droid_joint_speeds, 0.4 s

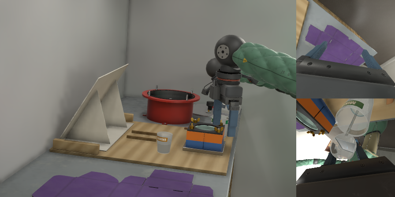R joints 120 85 -108 116 -40 84 64, 565 -413 138, -15 69 -71, -56 -65 -51, 52. L joints 111 39 -91 89 106 -102 51, 824 197 233, 0 0 -100, 0 100 0, 110. Torso joints 458. Base. Camera 1301 1446 576, -20 -96 -21, -98 19 7

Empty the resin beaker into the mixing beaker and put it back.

[-0.12, 0.02, -0.02, -0.14, 0.50, -0.09, 0.15, 0.57, 0.00, 0.00, 0.00, 0.00, 0.00, 0.00, 0.00, 0.00, 0.000, 0.000, 0.000, 0.000]
